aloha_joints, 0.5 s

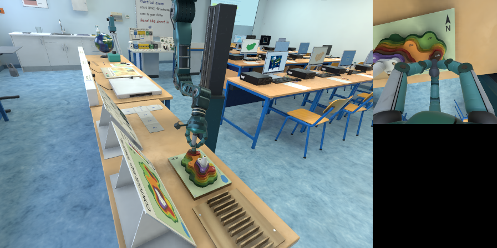R joints -101 3 98 -21 -67 -147, 45 379 905, 0 0 -100, -35 -94 0, 13, tips 0 -16 150, 12 7 149, -12 7 149. Torso joints 822. Base. Camera 224 1054 1407, -17 -86 -49, -99 15 7
[-1.760, 0.057, 1.714, -0.372, -1.173, -2.558, 0.09, 0.000, -0.016, 0.150, 0.012, 0.007, 0.149, -0.012, 0.007, 0.149, 0.822, 0.000, 0.000, 0.000]

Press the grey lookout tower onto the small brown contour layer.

[-1.760, 0.058, 1.712, -0.371, -1.173, -2.559, 0.26, 0.000, -0.027, 0.151, 0.024, 0.014, 0.151, -0.024, 0.014, 0.151, 0.822, 0.000, 0.000, 0.000]
